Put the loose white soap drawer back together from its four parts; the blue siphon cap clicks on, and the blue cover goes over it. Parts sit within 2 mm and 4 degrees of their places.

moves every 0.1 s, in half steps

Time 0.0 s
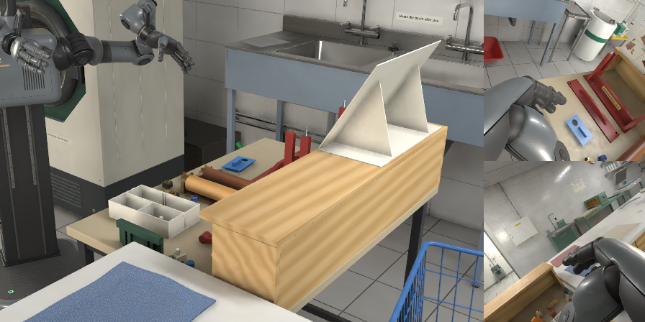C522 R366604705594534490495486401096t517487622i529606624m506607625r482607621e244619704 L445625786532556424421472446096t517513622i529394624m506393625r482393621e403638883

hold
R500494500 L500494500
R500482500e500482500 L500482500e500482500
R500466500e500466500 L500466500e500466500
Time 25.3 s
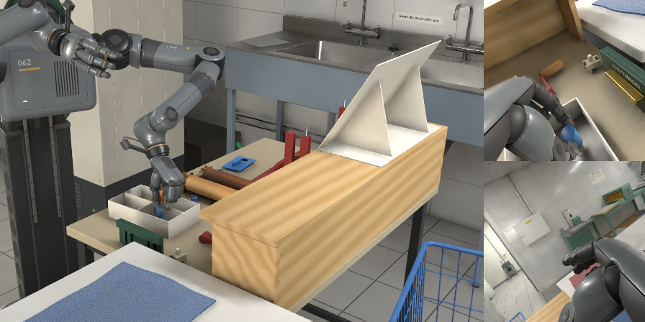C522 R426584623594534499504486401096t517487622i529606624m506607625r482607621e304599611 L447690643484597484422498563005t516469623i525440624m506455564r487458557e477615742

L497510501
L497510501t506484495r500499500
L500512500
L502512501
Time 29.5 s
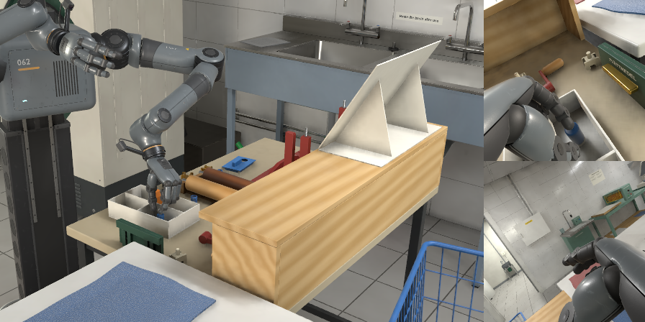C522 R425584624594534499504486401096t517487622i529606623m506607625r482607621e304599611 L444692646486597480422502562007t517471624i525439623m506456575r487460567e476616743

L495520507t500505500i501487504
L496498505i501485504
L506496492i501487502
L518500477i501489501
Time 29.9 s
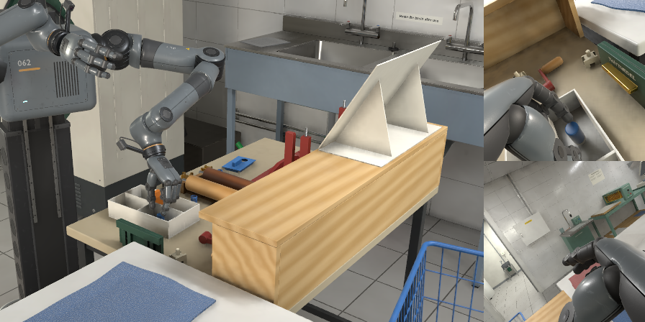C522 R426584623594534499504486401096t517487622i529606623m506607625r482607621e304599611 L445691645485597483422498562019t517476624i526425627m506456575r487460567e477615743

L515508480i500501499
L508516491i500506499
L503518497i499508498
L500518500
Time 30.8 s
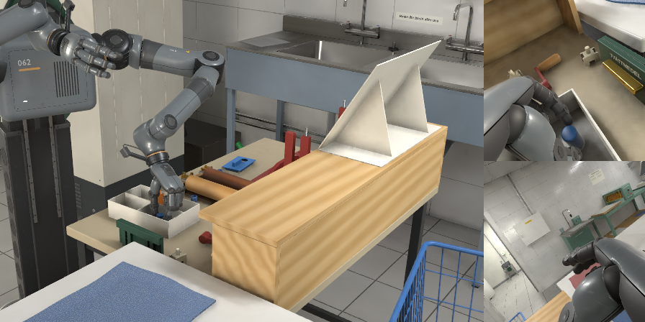C522 R426584623594534499504486401096t517487622i529606623m506607625r482607621e304599611 L447695643484597484422498562015t517476624i525432625m506456575r487460567e476618741

Lt500495500i500505500
Lt500495500i500505500
Lt500495500i500505500
Lt500495500i500500499
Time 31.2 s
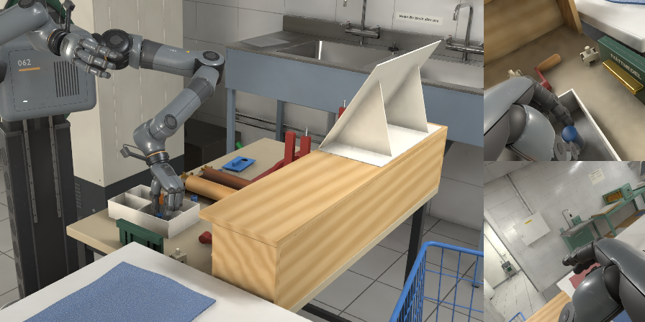C522 R426584623594534499504486401096t517487622i529606624m506607625r482607621e304599611 L447695643484597484422498562007t517470624i525437625m506456575r487460567e476618741

Lt500496499i499504499r500500499
Lt501492497i499508497m500500497r500500497
Lt501489496i499513496
Lm500500497r500500497
Lt501489497i499512496m500500497r500500497
Lm500500497r500500497
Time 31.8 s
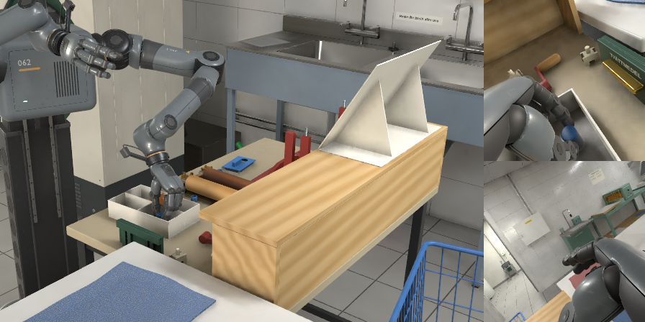C522 R426584623594534499504486401096t517487622i529606623m506607625r482607621e304599611 L447695643484597484422498562005t516469623i525438625m506456571r487459563e476618741

Lm500500497r500500497
L500492500
L500488500t502489497m500500497r500500497
L500490500
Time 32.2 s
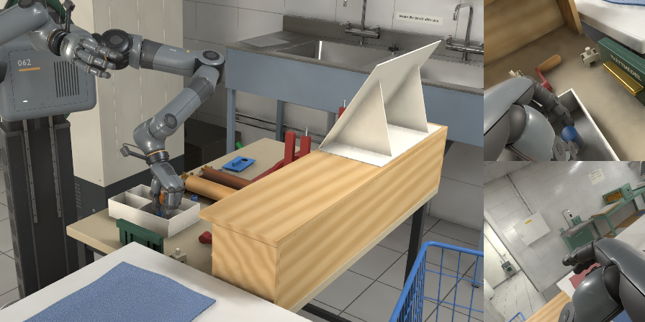C522 R426584623594534499504486401096t517487622i529606623m506607625r482607621e304599611 L447694643484597484422498562005t516469623i525438625m506456568r487459560e476617741

hold
Lt503488497m500500497r500499498
hold
hold
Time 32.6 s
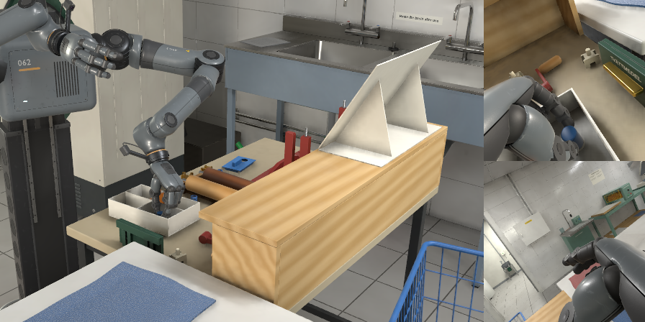C522 R426584623594534499504486401096t517487622i529606624m506607625r482607621e304599611 L447694643484597484422498562005t516469623i525438625m506456565r487459557e476617741

L499504502m500499499r500498499
L499510502t502491498i499509498r500499500
Lt501497499i500503499
Lt500501500i500499500m500501501r500501501
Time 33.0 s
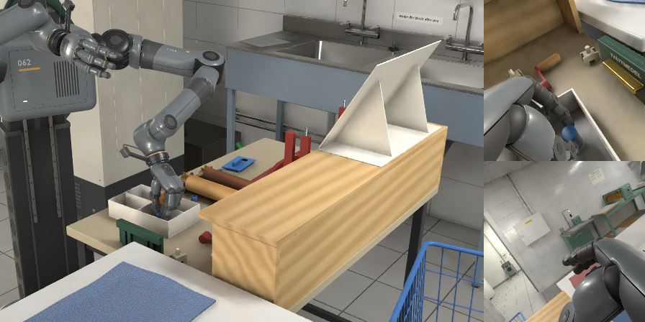C522 R426584623594534499504486401096t517487622i529606623m506607625r482607621e304599611 L447695643484597484422498562006t516469624i525437625m506455564r486457557e476618741

Lt500502500
Lt500502500i500498500r500501500
Lt500502500i500498500
L500500500t500503500i500497500
Lt500503500i500498500m500500501r500500501
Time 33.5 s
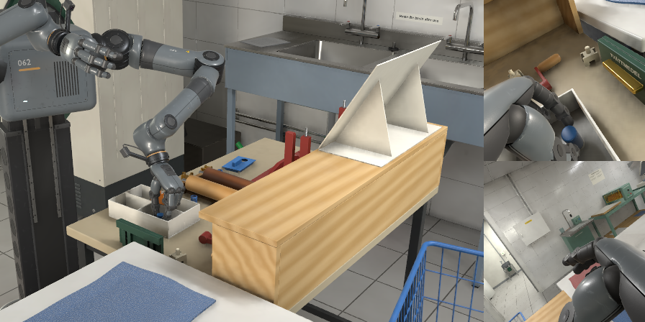C522 R426584623594534499504486401096t517487622i529606623m506607625r482607621e304599611 L447695643484597484422498562011t516473624i525434625m506456565r487459557e476618741

Li500499500m500500505r500501505
Lm500500506r500500506
L500496500t501502500i500498500m500500506r500501506
L498478499t500503500i500497500m500500506r500500505
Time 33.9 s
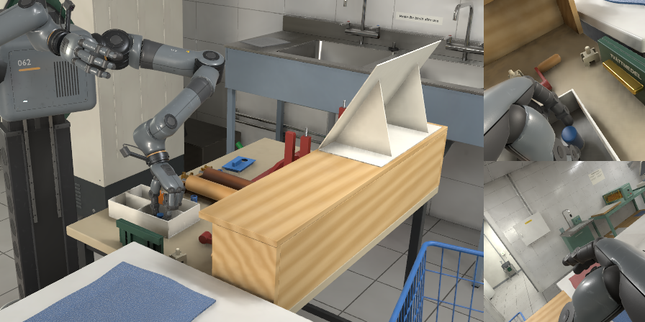C522 R426584623594534499504486401096t517487622i529606624m506607625r482607621e304599611 L447694643484597484422498562014t517475624i525432625m506457571r487459563e476618741

L501458503t500503500
L506450516500498500500t500502500r500500502
L516452533500496500500t501500500r500500501
L529464560501494498500i500501500
